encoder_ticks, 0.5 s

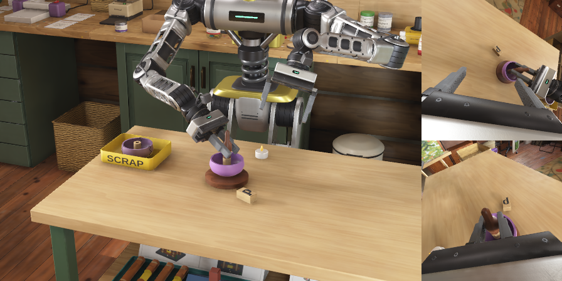R joints 53 12 -56 69 -104 45 -33, 583 82 93, 34 78 -53, 92 -40 0, 25. L joints 71 57 -64 116 -117 76 -117, 509 207 193, 55 -16 -82, 5 -97 22, 108. Torso joints 435. Camera 2099 496 815, -87 -27 -40, -30 96 0
2656,2184,1414,2837,860,2555,1668,25,2857,2694,1321,3364,715,2917,717,108,435

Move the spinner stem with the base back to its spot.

2684,2189,1415,2840,809,2551,1761,0,2857,2693,1321,3364,714,2917,718,108,435
